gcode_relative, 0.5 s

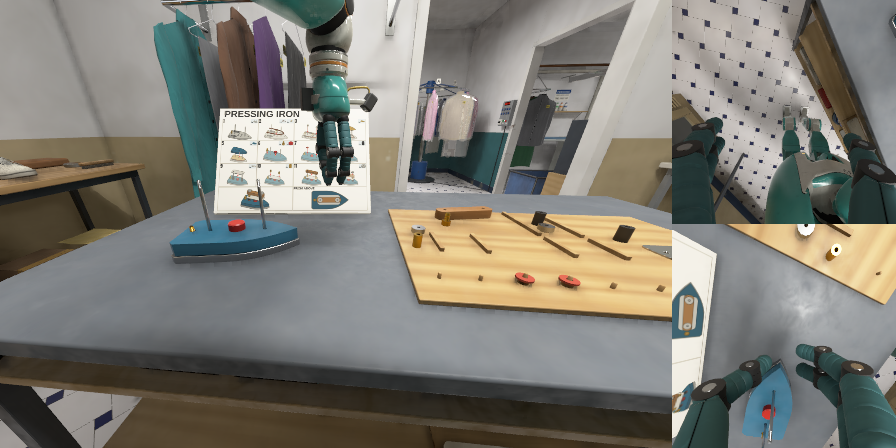R 427 -387 138, -2 1 -100, -86 51 2, 25, tips 0 -22 146, 12 21 147, -12 20 146. L 338 155 308, 0 0 -100, 0 -100 0, 126, tips 0 75 145, 12 -74 147, -12 -74 147. Base. Head -52 23. Camera 165 -73 212, 57 -72 -39, -78 -62 0

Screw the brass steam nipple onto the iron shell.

T1 G91 G1 X-79.8 Y-78.3 Z-23.5 A0.5 B-0.5 C10.2 S25.8
